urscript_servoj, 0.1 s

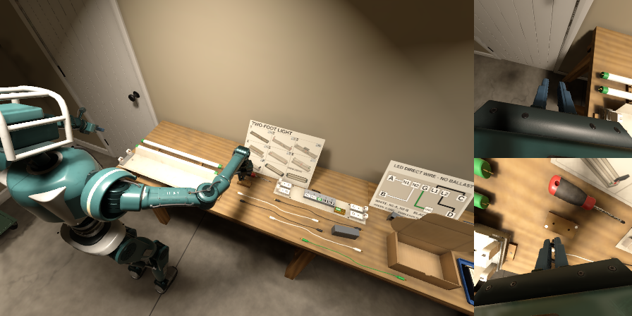R joints 60 58 -61 58 -105 85 -39, 505 -519 78, -1 0 -100, 59 -80 0, 8. L joints 76 89 -94 121 -131 48 51, 457 406 152, 62 5 -78, 4 -100 -4, 19. Torso joints 488. Base. Camera -146 -749 1050, 61 24 -76, 38 -92 1
servoj([1.0433, 1.0109, -1.0619, 1.0143, -1.8323, 1.4763, -0.6893]) # right
rq_move(237) # right
servoj([1.3343, 1.5471, -1.6413, 2.1112, -2.2898, 0.8321, 0.8908]) # left
rq_move(211) # left
set_torso([0.488])
set_base([0.000, 0.000, 0.0000])

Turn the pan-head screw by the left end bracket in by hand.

servoj([0.9869, 1.1080, -1.0407, 1.2712, -1.8020, 1.5035, -0.3660]) # right
rq_move(255) # right
servoj([1.3357, 1.4330, -1.6142, 2.1515, -2.1837, 1.0020, 0.8302]) # left
set_base([0.000, 0.000, 0.0001])
